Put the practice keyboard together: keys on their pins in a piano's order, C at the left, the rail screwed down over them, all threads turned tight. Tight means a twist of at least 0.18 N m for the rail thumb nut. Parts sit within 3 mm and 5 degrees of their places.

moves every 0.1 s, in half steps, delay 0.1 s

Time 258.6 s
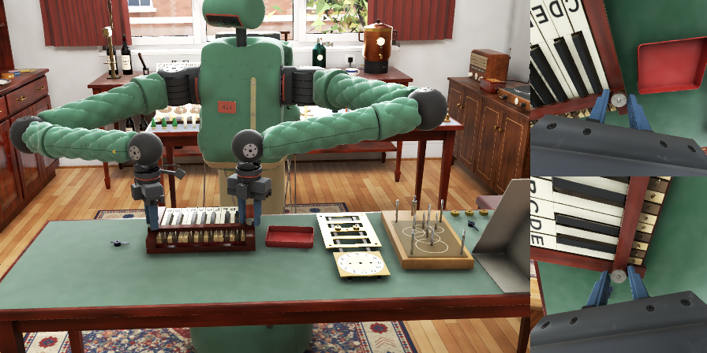C520 R422661587500600500554500416032e318615658 L488662590500600500594500467032e609590622

R501498502500388500500 L501500502500386500500
R502500504500388500500e503492494 L501500502501386502500e498502496
R501500502500386500500 L501500502501388502500
R501500502500388500500 L501500502500388500500
R501502502500390500500e505492493 L501502502500390500500e493504495
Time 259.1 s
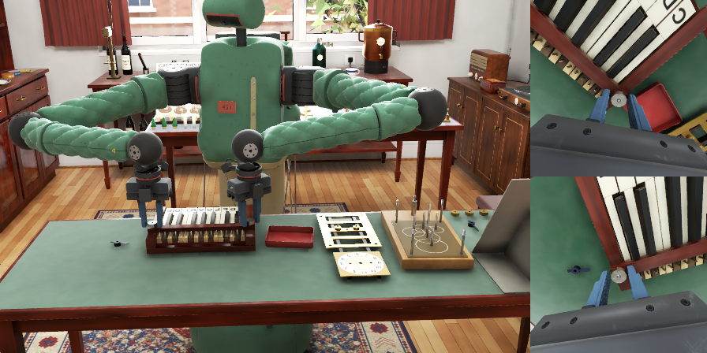C520 R422661587500600500600500505032e318612658 L488661590500600500575500566032e609590622

R501500502500390500500 L501502502500390500500
R501500502500386500500 L501500502500386500500
R501502502500388500500e505494493 L502500504500388500500e493502495
R501502502500388500500 L501500502500388500500
R501498502498390501500 L501500502500390500500
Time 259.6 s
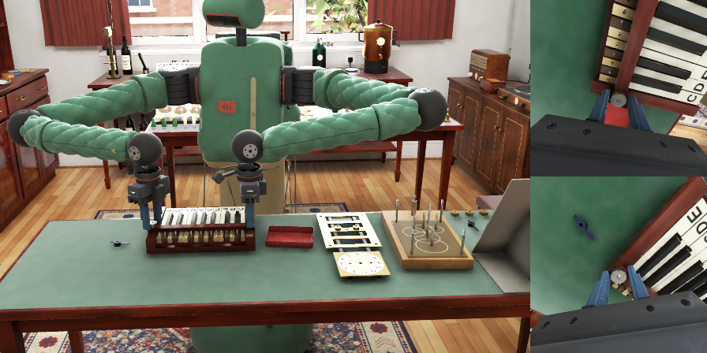C520 R422661587500600500546500589032e318610658 L488661590500600500481500598032e609590622

R501500502498390501500e505494493 L501502502500390500500e493502495
R501500502500388500500 L501500502500388500500
R499500503500388500500 L501500502500388500500
R499500503500388500500e505494493 L501502502500388500500e495504494
R501500502500388500500 L501500502500388500500
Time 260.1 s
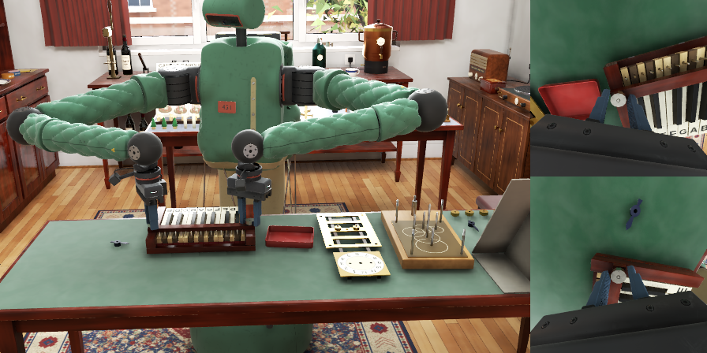C520 R422661587500600500447500585032e317608658 L488662590500600500406500533032e609591622

R503500501500390500500 L501500502500390500500
R501502502498390501500e507494492 L501502502500390500500e493502495
R501500502498390501500 L501500502500390500500
R501500502500388500500 L501500502500386500500
R501502502500388500500e505496493 L502502504500388500500e493504495
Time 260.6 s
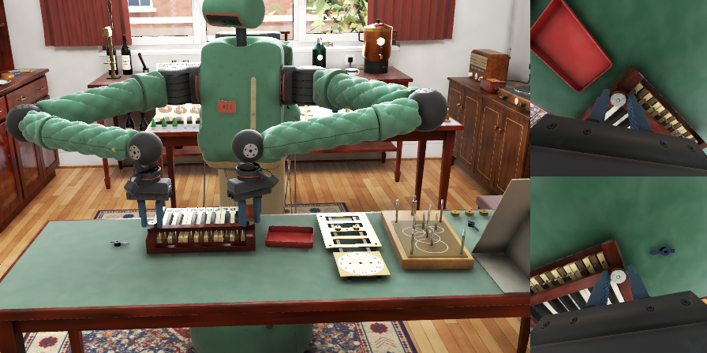C520 R422661587500600500400500498032e317606658 L488661590499600500423500437032e609590622

R501500502500396500500 L501500502500396500500
R501498502500410500500 L501500502500410500500
R501500502500446500500 L501502502500446500500
R501502502500480500500 L501500502500480500500
hold
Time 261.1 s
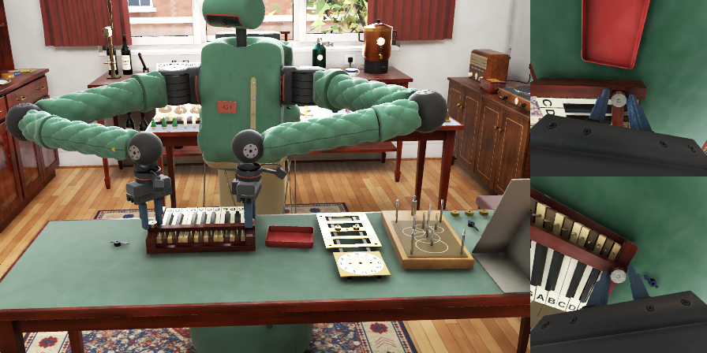C520 R422661587500600500427500431032e317605658 L488662590500600500486500401032e609591622

R501500502500500500468 L501500502500500500468
hold
hold
hold
hold
